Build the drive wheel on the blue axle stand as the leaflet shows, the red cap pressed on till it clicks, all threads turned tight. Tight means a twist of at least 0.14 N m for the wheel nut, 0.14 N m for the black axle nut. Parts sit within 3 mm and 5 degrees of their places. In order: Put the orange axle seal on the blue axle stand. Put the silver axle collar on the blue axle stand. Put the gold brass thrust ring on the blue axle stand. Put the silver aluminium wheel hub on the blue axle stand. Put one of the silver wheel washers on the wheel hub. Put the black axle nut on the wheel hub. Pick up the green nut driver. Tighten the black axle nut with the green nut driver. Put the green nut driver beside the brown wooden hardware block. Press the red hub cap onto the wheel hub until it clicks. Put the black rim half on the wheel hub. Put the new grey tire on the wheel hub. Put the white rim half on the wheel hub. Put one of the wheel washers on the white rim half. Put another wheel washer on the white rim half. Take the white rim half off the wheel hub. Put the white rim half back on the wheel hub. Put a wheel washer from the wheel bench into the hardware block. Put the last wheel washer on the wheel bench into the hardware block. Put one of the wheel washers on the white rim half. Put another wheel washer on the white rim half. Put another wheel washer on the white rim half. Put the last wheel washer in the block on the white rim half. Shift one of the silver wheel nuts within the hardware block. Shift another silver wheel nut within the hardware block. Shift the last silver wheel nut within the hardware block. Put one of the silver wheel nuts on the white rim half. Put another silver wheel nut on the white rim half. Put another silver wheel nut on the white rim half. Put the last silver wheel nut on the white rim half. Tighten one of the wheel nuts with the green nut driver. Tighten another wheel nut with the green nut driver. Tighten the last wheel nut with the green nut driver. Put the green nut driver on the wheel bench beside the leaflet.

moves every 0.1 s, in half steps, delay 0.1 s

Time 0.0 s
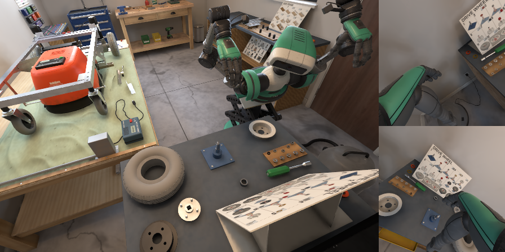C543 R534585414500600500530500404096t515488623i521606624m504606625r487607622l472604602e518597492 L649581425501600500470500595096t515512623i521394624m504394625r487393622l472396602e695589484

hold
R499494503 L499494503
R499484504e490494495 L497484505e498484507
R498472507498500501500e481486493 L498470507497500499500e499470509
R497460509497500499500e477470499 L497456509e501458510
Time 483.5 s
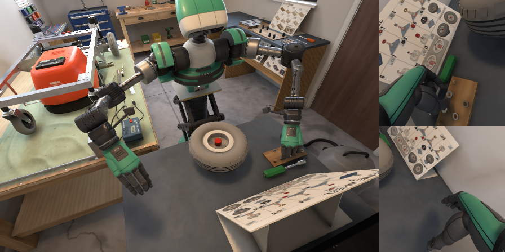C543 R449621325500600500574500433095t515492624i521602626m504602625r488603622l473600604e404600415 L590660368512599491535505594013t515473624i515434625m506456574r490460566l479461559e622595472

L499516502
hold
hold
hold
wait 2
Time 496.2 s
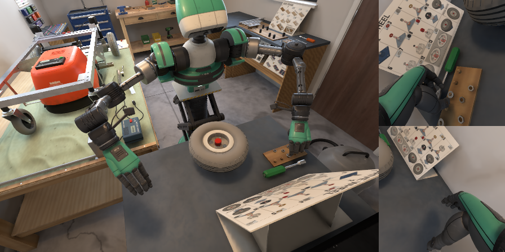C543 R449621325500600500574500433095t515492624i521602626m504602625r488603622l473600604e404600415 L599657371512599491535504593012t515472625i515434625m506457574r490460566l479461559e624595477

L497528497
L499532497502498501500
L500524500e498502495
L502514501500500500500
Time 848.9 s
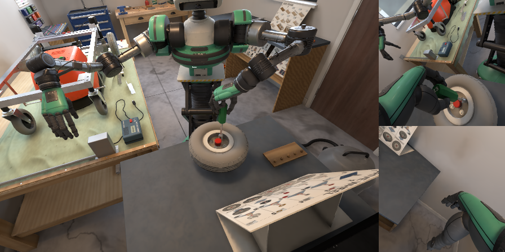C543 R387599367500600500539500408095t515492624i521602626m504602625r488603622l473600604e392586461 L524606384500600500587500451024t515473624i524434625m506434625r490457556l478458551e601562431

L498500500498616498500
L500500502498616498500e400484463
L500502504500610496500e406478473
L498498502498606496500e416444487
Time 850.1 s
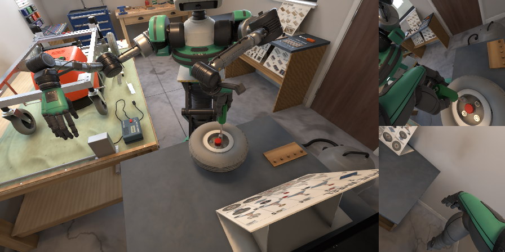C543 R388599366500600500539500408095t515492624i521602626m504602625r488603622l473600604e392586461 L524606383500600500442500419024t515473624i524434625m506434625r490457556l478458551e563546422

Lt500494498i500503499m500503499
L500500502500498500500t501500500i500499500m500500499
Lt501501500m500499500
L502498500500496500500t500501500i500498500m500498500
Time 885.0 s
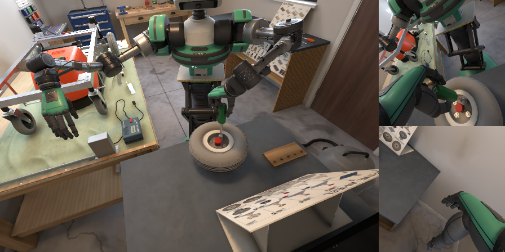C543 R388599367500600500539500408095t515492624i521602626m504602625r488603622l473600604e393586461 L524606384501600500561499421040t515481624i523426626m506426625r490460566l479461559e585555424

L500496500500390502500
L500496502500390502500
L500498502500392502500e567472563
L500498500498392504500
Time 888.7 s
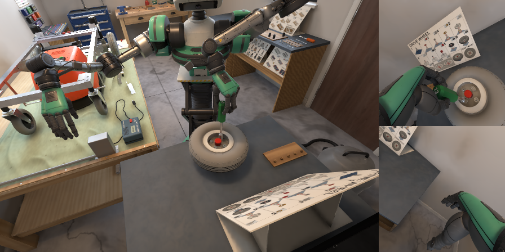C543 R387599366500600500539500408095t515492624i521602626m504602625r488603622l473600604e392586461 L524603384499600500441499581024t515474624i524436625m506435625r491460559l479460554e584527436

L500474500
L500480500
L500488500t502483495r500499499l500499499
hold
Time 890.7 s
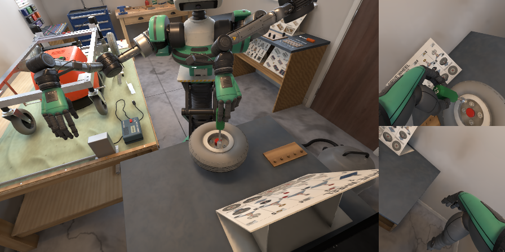C543 R387599367500600500539500408095t515492624i521602626m504602625r488603622l473600604e392586461 L520598367500600500488500599024t515474624i524435625m507435625r490457556l478458551e589532435

hold
hold
L494498508500506500500
L486498516500512500500
L482502520500516500500
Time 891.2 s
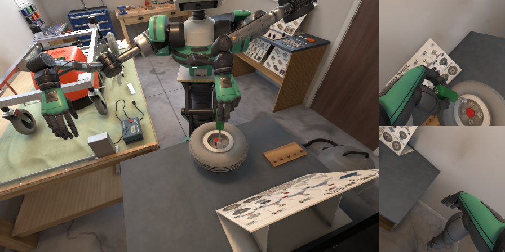C543 R387599366500600500539500408095t515492624i521602626m504602625r488603622l473600604e392586461 L519598368500600500490500599024t515474624i524435625m507435625r490457556l478458551e589532435

L484506516500514500500e502498502
L490514510
L496518504
L500518500502486502500
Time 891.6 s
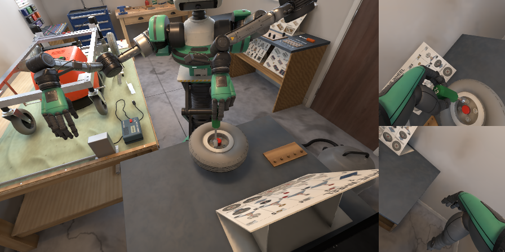C543 R387599367500600500539500408095t515492624i521602626m504602625r488603622l473600604e392586461 L516600371500600499499501600024t515474624i524435625m507435625r490457556l478458551e590532435

L500512500500474502500
L498506500500478500500
L498504500
L500502500500506500500
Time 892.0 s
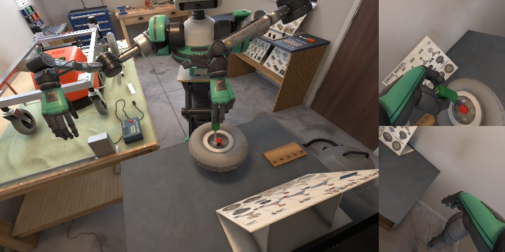C543 R387599366500600500539500408095t515492624i521602626m504602625r488603622l473600604e392586461 L516603371500600500487500599024t515474624i524435625m507435625r490457556l478458551e587533434

L504502500500514500500
L502502500500518500500e514502506
L500502500500520500500
L498502502500520500500
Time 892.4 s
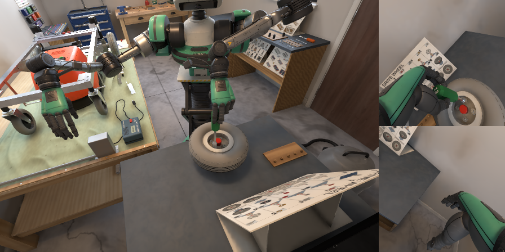C543 R387599367500600500539500408095t515492624i521602626m504602625r488603622l473600604e392586461 L516603371500600500494500600024t515474624i524435625m507435625r490457556l478458551e588533434

L500502504500520500500
L502502502500520500500
L504502502500520500500
L504504500500516500500
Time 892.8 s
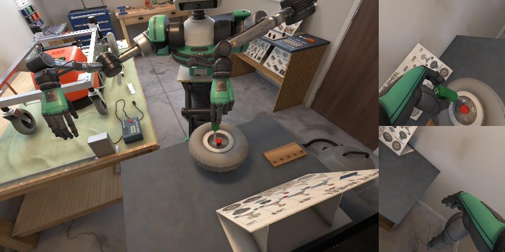C543 R387599367500600500539500408095t515492624i521602626m504602625r488603622l473600604e392586461 L516603371500600500509500600024t515474624i524435625m507435625r490457556l478458551e592535435

L502506500500514500500
hold
hold
hold
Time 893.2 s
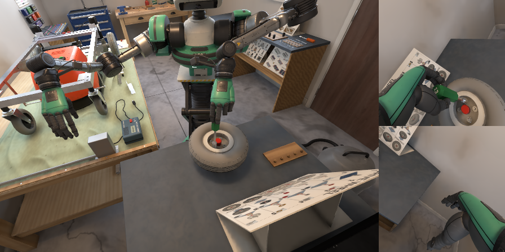C543 R387599367500600500539500408095t515492624i521602626m504602625r488603622l473600604e392586461 L516603371500600500518500598023t516474624i524435625m506435625r490457556l478458551e594536435

L502500500
L502494500
L502490498e498492504
L502488496
L502492498500490500500
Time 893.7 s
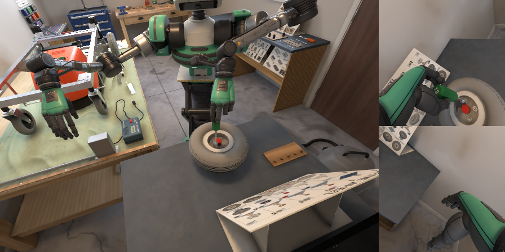C543 R387599366500600500539500408095t515492624i521602626m504602625r488603622l473600604e392586461 L517603371500600500518500598024t516474624i524435625m507435625r490457556l478458551e594535436

L500496500500476500500
L500498500500468500500
L500498500500466500500
L500500498500468500500
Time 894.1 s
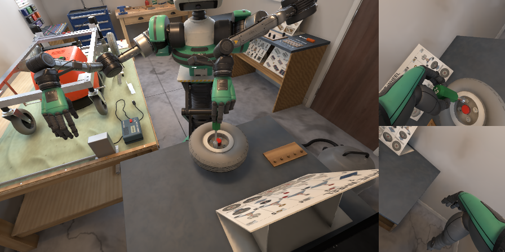C543 R387599367500600500539500408095t515492624i521602626m504602625r488603622l473600604e392586461 L517602371500600500505500600024t516474624i524435625m507435625r490457556l478458551e592534435

L498500500500474500500e472486494
L500502500500484500500
L500502500
L500504500
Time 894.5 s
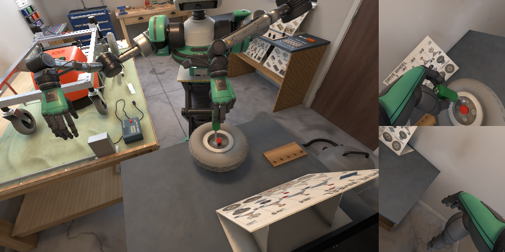C543 R387599366500600500539500408095t515492624i521602626m504602625r488603622l473600604e392586461 L517602370500600500486500599024t516474624i524435625m507435625r490457556l478458551e587532434

L500504500
L502504502500508500500
L502502502500516500500
L502502500500520500500
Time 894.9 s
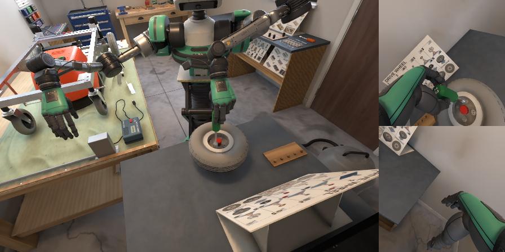C543 R387599366500600500539500408095t515492624i521602626m504602625r488603622l473600604e392586461 L517603370500600500487500599024t516474624i524435625m507435625r490457556l478458551e587532434

L500502500500520500500
L500500502500520500500
L500496502500518500500
L500498502498518500500
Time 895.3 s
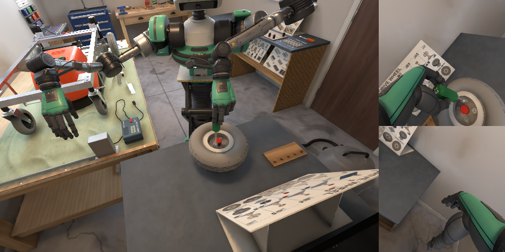C543 R387599367500600500539500408095t515492624i521602626m504602625r488603622l473600604e392586461 L517604371500600500502500600024t516474624i524435625m507435625r490457556l478458551e591534435

L502500502498518500500
L502500502500518500500
L502502500500516500500
hold
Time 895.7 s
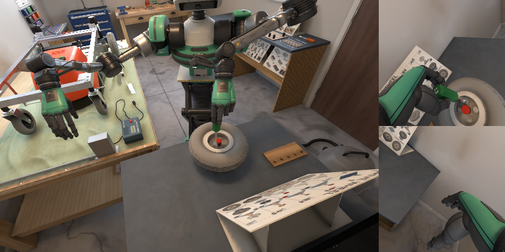C543 R387599367500600500539500408095t515492624i521602626m504602625r488603622l473600604e392586461 L517604371500600500515500599024t516474624i524435625m507435625r490457556l478458551e594536435

hold
Lt501483495m500507498
hold
Lt501487496i498507498m500505498
L500500500t500496499i499503499m500502499
Lt500501500i500499500m500499500
Lt500501500
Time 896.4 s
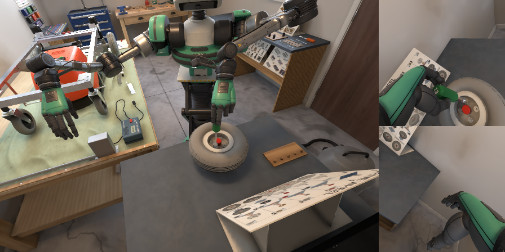C543 R387599367500600500539500408095t515492624i521602626m504602625r488603622l473600604e392586461 L517604371500600500518500598025t516475624i524435625m507435625r490457556l478458551e595536435

Lt500501500i500498500m500498500
Lt500502500i500498500m500498500
Lt500505500i500493500m500493500r500501501l500501501
Lr500501502l501502503
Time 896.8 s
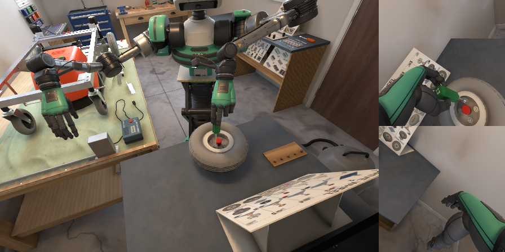C543 R387599367500600500539500408095t515492624i521602626m504602625r488603622l473600604e392586461 L517604371500600500518500598030t516477624i524432625m507432625r490457556l478459551e595536435

Lt500502500r500502506l500502505
Lr500501504l500501503
L500502500l500500502
L500504498502500500500t499500500r500500502l501500502
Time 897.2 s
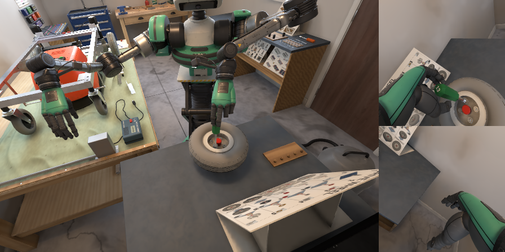C543 R387599367500600500539500408095t515492624i521602626m504602625r488603622l473600604e392586461 L517604371500600500518500598039t516480624i524427625m507426625r490459561l478461555e595536435

L500506498
L500504498r500500502l500500502
Lr500500502l500500502
Lr500500502
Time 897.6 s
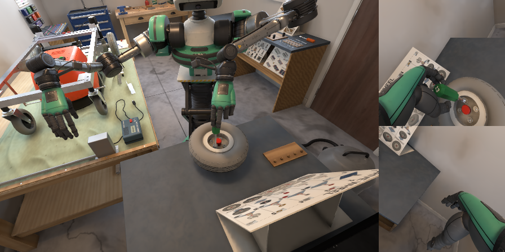C543 R387599367500600500539500408095t515492624i521602626m504602625r488603622l473600604e392586461 L517605370500600501518500598039t515480624i524427625m507426625r490459563l478461558e594537435

Lr500500502l500500502
L500498500500494500500
L500500500500464500500r500501501e470480494
L500500500500430500500
L498500502500410500500
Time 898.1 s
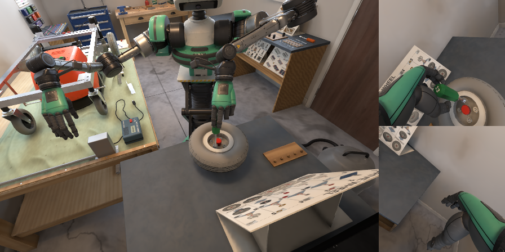C543 R388599367500600500539500408095t515492624i521602626m504602625r488603622l473600604e392586461 L517605370500600501509499600039t515480624i524427625m507426625r490459566l478461560e592535434

L496500502500406500500e418484475
L498500500500406500500
L500500500502406500500e412502475
L500502502502406500500
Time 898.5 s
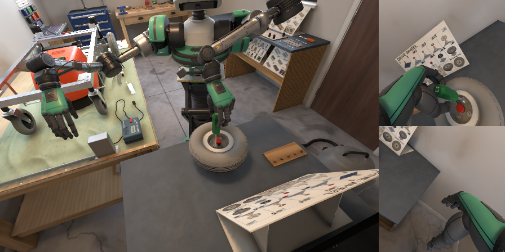C543 R387599367500600500539500408095t515492624i521602626m504602625r488603622l473600604e392586461 L517605370499600500447500585039t515480624i524427625m507426625r490460566l478461560e576532430

L500500502502406500500e430536471
L500500502502406500500
L500502500502412500500
L500500500500446498500
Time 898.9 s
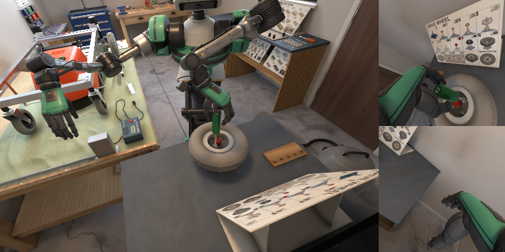C543 R387599367500600500539500408095t515492624i521602626m504602625r488603622l473600604e392586461 L517605370499600500405499532039t515480624i524427625m507426625r490460566l478461560e561538426

L500500502500480498500
hold
hold
Lt500498500i500503500m500503500
